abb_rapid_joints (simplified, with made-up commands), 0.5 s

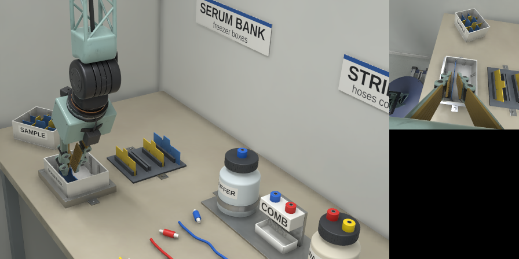R joints -4 39 142 -86 -28 -1, 512 190 890, -1 47 -88, 100 0 0, 18. Torso joints 153. Camera 14 -1009 1667, 52 71 -46, 82 -57 4
MoveAbsJ [-3.6,39.0,141.6,-86.1,-28.3,-0.7], v10, fine, tool0;
g_MoveTo 18.0;
Set_torso [153.3];

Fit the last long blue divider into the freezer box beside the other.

MoveAbsJ [-3.4,33.8,137.4,-103.5,-29.1,18.9], v150, fine, tool0;
